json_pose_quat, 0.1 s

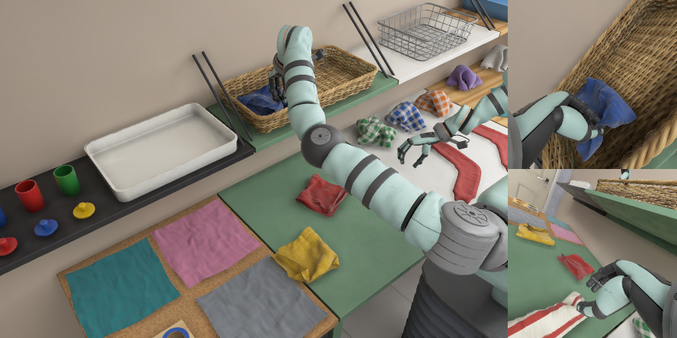R 464 -194 130, 1 35 -94, 75 62 24, 28, tips 13 19 105, 18 59 105, 3 60 106. L 676 145 388, -17 0 -98, -98 1 17, 0, tips 13 -32 104, 17 -44 104, 4 -43 104. Base. Camera -146 796 1028, 64 -42 -65, -58 -81 -4
{"right": {"position": [0.464, -0.194, 0.130], "rotation": [0.067, -0.403, -0.898, -0.166], "gripper": 0.028, "thumb": [0.013, 0.019, 0.105], "index": [0.018, 0.059, 0.105], "middle": [0.003, 0.060, 0.106]}, "left": {"position": [0.676, 0.145, 0.388], "rotation": [0.061, 0.700, -0.708, -0.062], "gripper": 0.000, "thumb": [0.013, -0.032, 0.104], "index": [0.017, -0.044, 0.104], "middle": [0.004, -0.043, 0.104]}, "base": [0.000, 0.000, 0.000]}

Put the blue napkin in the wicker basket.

{"right": {"position": [0.464, -0.193, 0.130], "index": [0.018, 0.060, 0.105], "middle": [0.004, 0.060, 0.105]}, "left": {"position": [0.673, 0.145, 0.383], "rotation": [0.074, 0.700, -0.707, -0.075], "thumb": [0.015, -0.049, 0.098], "index": [0.017, -0.036, 0.101], "middle": [0.003, -0.038, 0.102]}}
